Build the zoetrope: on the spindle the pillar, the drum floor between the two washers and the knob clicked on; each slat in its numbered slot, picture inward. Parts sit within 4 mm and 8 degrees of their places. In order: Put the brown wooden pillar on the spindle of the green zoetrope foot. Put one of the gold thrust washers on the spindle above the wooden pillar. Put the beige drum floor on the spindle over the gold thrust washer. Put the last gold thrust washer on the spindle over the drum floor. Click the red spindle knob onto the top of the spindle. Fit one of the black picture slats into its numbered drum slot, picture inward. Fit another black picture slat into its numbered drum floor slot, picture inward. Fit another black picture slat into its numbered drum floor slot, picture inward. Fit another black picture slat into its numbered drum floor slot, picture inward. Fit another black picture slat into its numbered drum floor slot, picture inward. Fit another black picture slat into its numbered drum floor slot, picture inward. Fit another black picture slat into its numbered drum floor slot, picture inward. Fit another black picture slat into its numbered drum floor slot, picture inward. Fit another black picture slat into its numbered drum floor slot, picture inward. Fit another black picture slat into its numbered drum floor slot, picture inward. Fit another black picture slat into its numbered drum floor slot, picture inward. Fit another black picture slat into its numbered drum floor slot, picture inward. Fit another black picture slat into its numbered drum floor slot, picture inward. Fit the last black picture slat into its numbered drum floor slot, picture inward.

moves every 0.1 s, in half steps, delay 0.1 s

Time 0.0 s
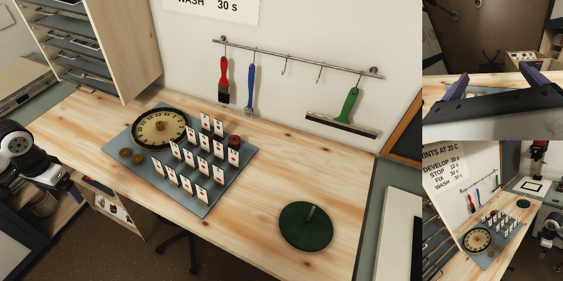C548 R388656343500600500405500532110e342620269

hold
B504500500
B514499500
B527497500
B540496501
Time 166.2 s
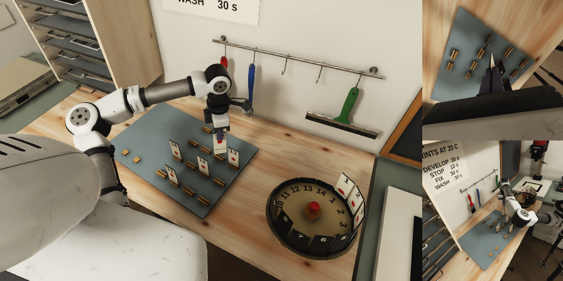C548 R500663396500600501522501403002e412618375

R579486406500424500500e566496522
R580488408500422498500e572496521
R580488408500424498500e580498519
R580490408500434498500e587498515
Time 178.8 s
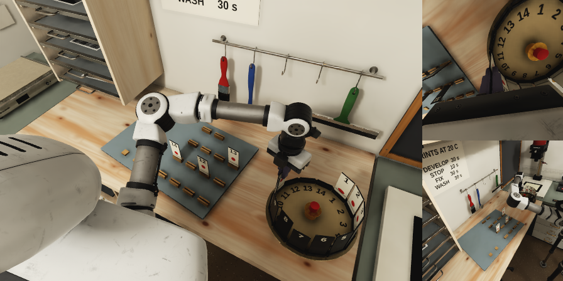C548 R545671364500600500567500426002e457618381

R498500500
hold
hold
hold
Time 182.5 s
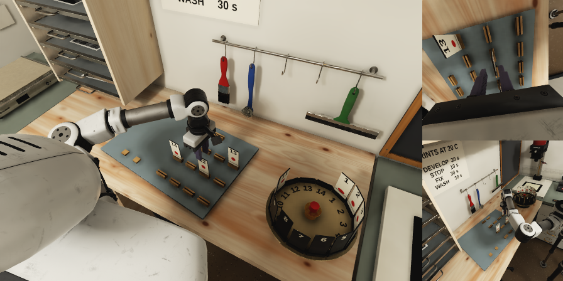C548 R483680393500600500440500420026e396630370

R500544500
R500532500
R500516500
R500506500
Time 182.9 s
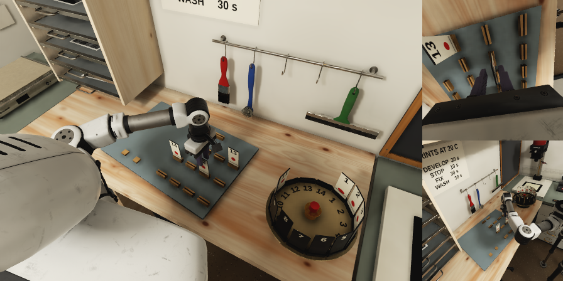C548 R483687393500600500440500420026e396634370

hold
hold
R500500500500500500474
hold
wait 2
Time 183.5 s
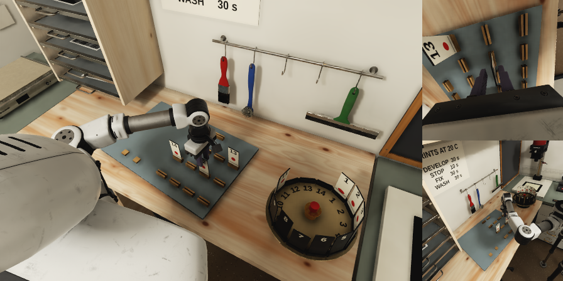C548 R483687393500600500440500420025e395634370

hold
hold
hold
hold
R500486500
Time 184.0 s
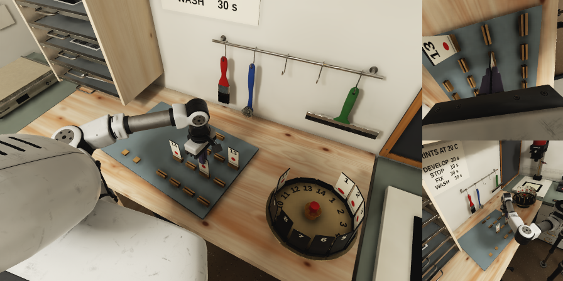C548 R483687393500600500440500420002e395634370

R502468500
R510446498
R522432497
R556436494500492500500
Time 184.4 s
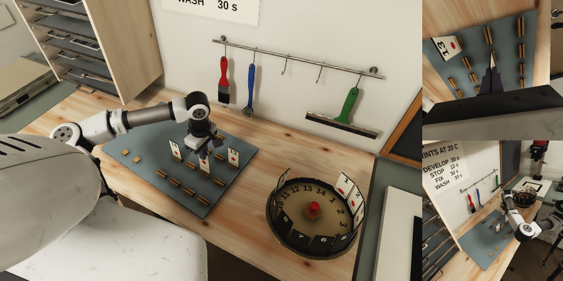C548 R484679393500600500440500420002e396631370

R590446490500482500500
R612458487500468500500
R622468487500454500500
R626472484502446500500
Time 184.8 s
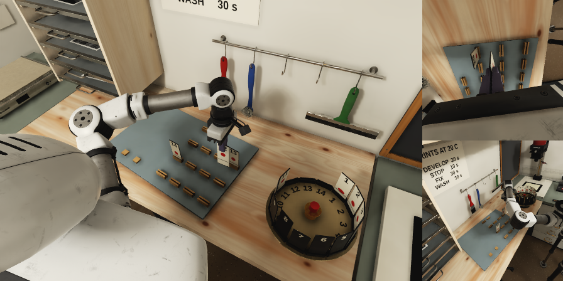C548 R507667390500600499460499408002e419619378

R625472482502444500500e617476521
R624474476502444498500e619494518
R620476469502444498500e616490507
R615474458502446498500e612486495
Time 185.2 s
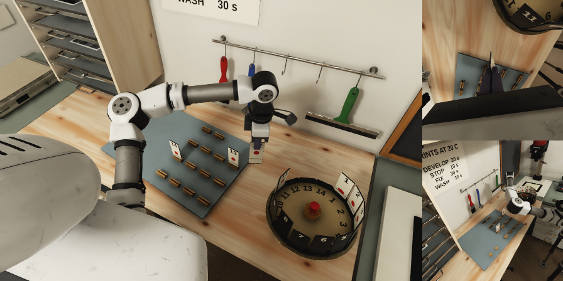C548 R531662386499600500496500400002e439616381

R607476445502452498500e607500494
R588488443500466500500e588506492
R567500450500480500500
R541514464
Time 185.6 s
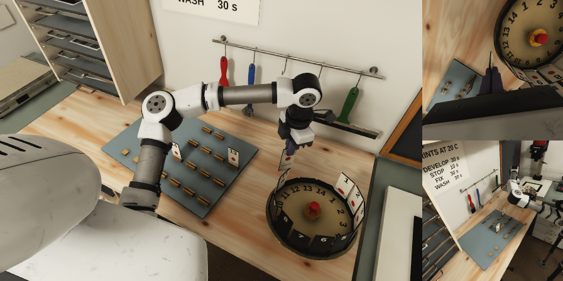C548 R552658374499600500526500403002e462615379

R522526479500498498500
R508528492
R502520498
R500510500
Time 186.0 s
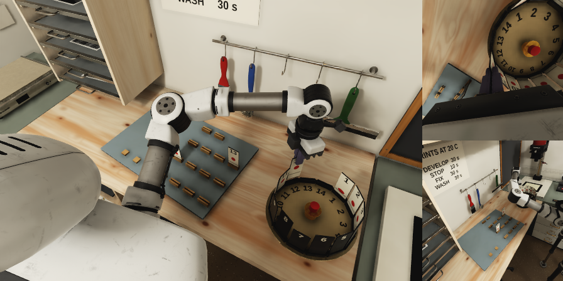C548 R557664370500600500528500404002e467617379

R500504500
R500502500
hold
hold
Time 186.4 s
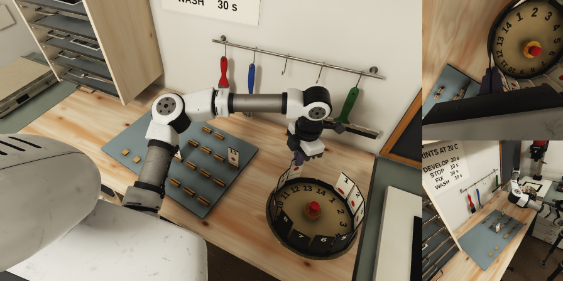C548 R557664370500600500528500404002e467617379

hold
R498502500
R496506501500498500500
R498510502
R500512502
R500512500
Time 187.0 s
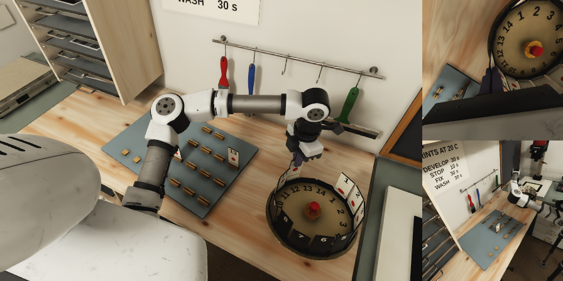C548 R556666370500600500529500404002e467617379

R500512500
R500512500
R500512500
R498512500
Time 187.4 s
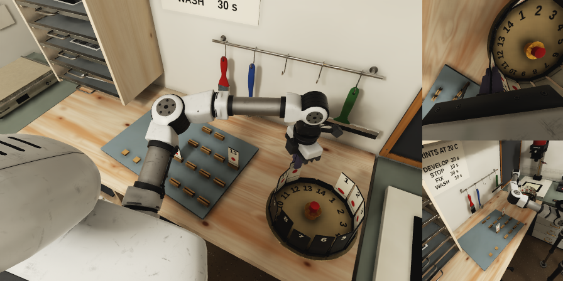C548 R556668370500600500529500404002e467619379

R498510500
R500508500
R500506500
R500504500500500500524
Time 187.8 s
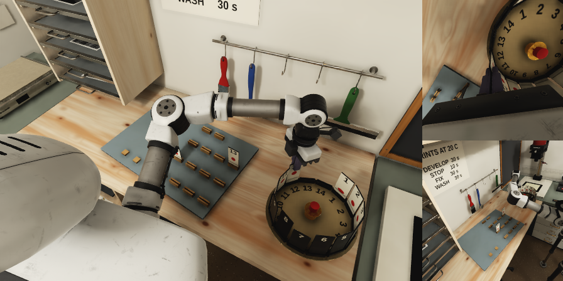C548 R556671370500600500529500404002e467620380

hold
hold
hold
hold
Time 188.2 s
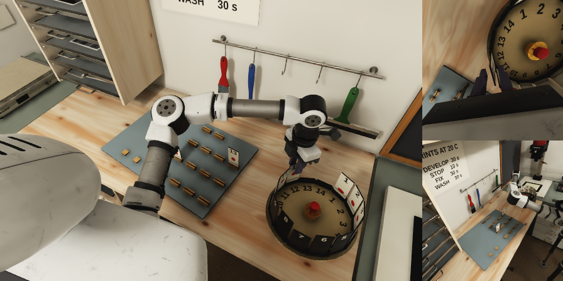C548 R556671370500600500529500404026e466620380

hold
hold
hold
R500486500
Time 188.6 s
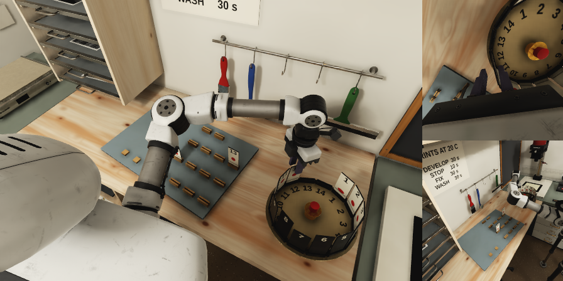C548 R556671370500600500529500404026e467620380

R500468500
R497446503500502502500
R489434507500504502500
R471444517502512500500
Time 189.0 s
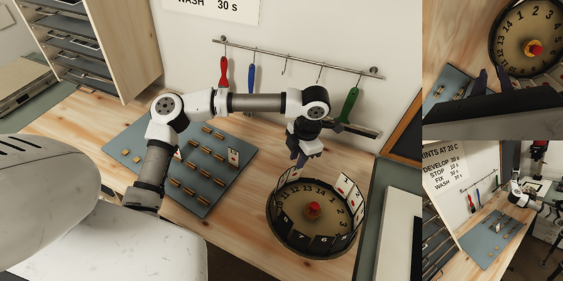C548 R556662371500600500528500404026e467617379

R449468528500522500500
R426500543500542500500
R410524555500558500500
R402538563500568502500
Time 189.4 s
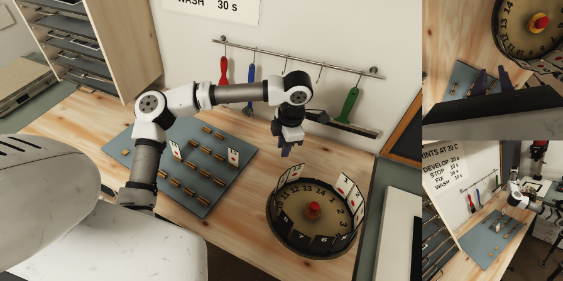C548 R540659380500600500499500400026e451617381

R402542565498570502500
R406544566498568502500
R415542566500562500500
R427540558500546500500
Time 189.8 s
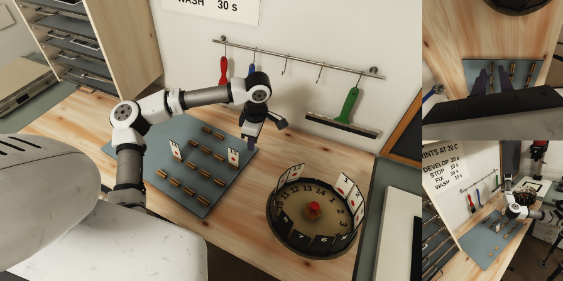C548 R522667393500600500456500410026e437625384

R441536546500528502500e446504490
R460532532500512502500e462490488
R478528519500504500500
R492524508
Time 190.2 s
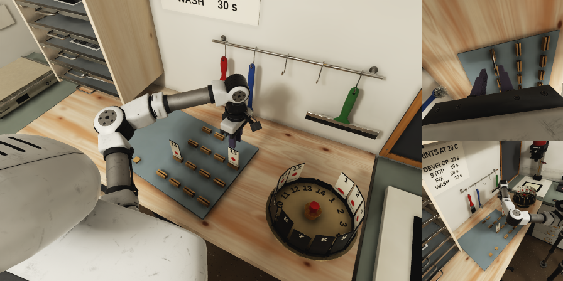C548 R511675402500600500440500420026e424629382

R497520503
R500512500
hold
hold
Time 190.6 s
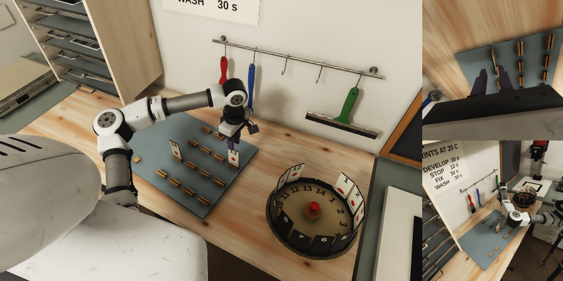C548 R510678402500600500440500420026e423631382

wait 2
R500512498
R502526498
R500540498
R500546500
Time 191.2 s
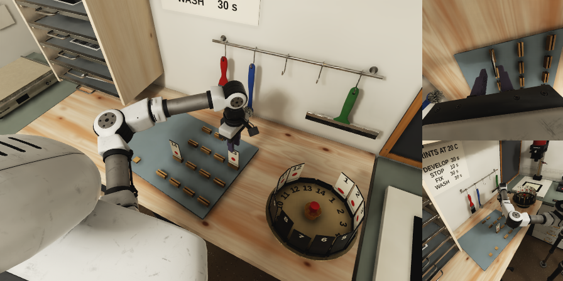C548 R511682402500600500440500420026e423633383

R500534500
R500518500
hold
hold
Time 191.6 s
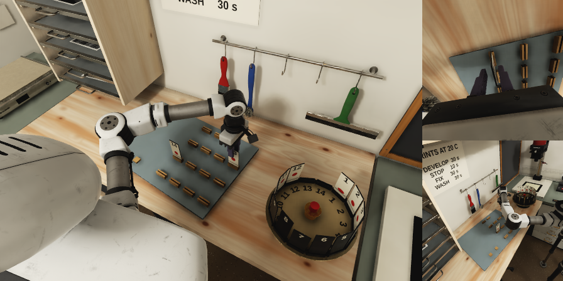C548 R510688402500600500440500420026e422635383

R500500500500500500474
hold
hold
hold
hold
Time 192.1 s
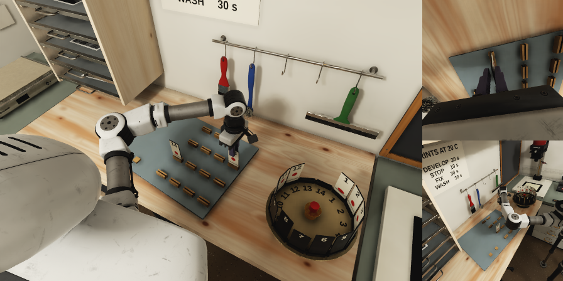C548 R510688402500600500440500420003e422636383

hold
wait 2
R500484500
R502466500
R509444496
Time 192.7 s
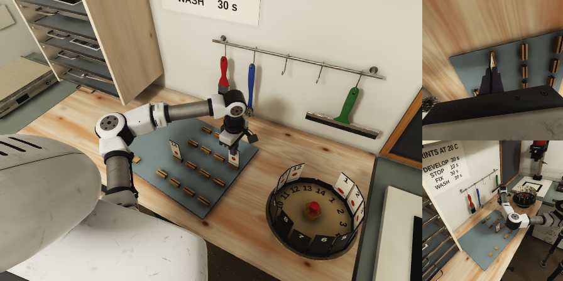C548 R511686402500600500440500420002e423634383

R524432488500498500500
R556434475500490500500
R588442464500482500500
R609454457500476500500
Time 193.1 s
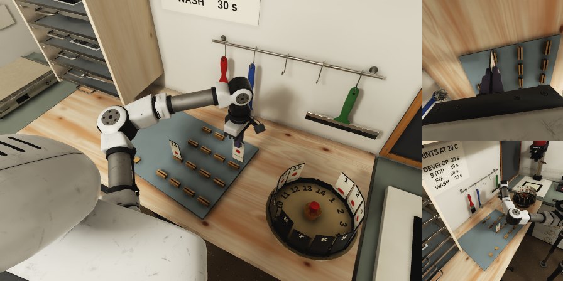C548 R516674399500600500443500418002e429628383

R617466455500470500500
R621472456502466500500
R624472458502466500500
R621472456502466498500
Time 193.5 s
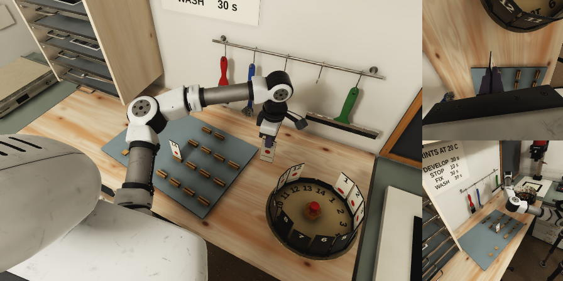C548 R545664388499600500464500407002e460620381

R615474454502470498500
R590480447500478498500
R563488443500486498500
R535504453500492500500
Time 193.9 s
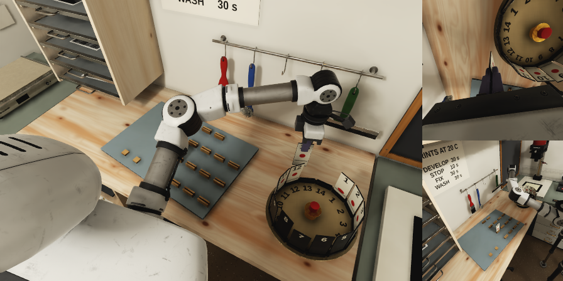C548 R565660379499600500482500402002e477617376

R515518468
R505524485
R501522496
R498514500
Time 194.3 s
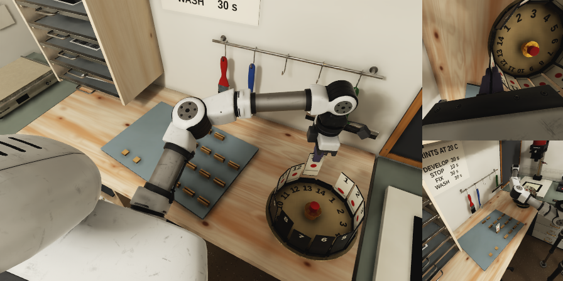C548 R570662371499600500486500401002e481618374

hold
R500500500
hold
R500500500
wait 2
R500502500
R500508502
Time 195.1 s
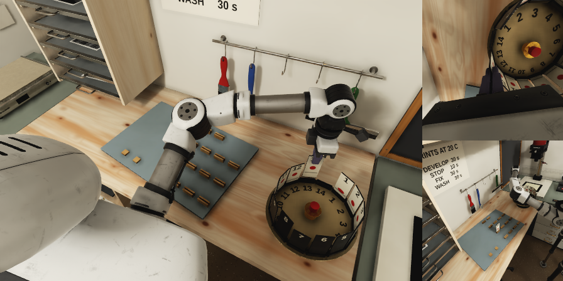C548 R570664371499600500486500401002e481619375

R500512502
R500512500
R500510500
R500510500
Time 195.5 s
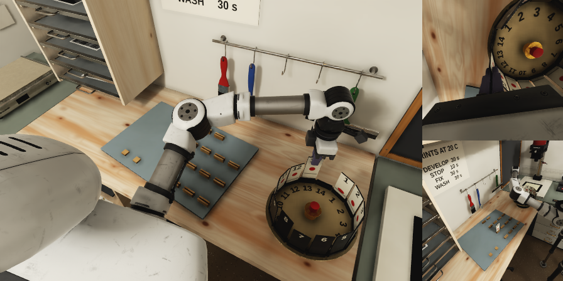C548 R570666371499600500486500401002e481620375

R500512500
R500512500
R500512500
R500510500
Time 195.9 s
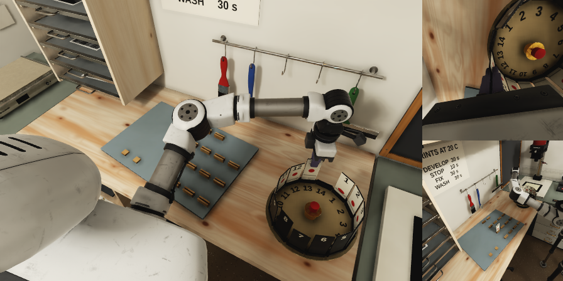C548 R570668371499600500486500401002e481621376

R498508500
R498506500
R500504500
R500504500500500500524
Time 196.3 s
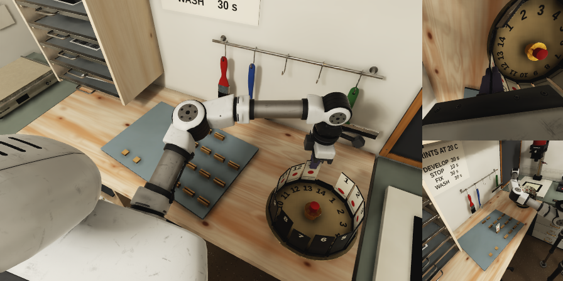C548 R570670371499600500486500401002e480621376

hold
R500500502
hold
hold
